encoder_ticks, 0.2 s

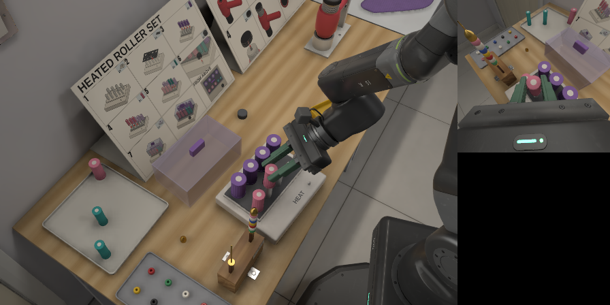R joints 41 32 111 73 49 50, 425 -126 160, 63 41 -65, 55 -84 0, 26. Torso joints 468. Base. Camera 382 358 943, 15 -53 -83, -96 -27 0
2510,2407,3313,2875,2611,2613,26,468,0,0,2048

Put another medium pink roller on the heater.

2513,2428,3314,2892,2606,2585,0,468,0,0,2048
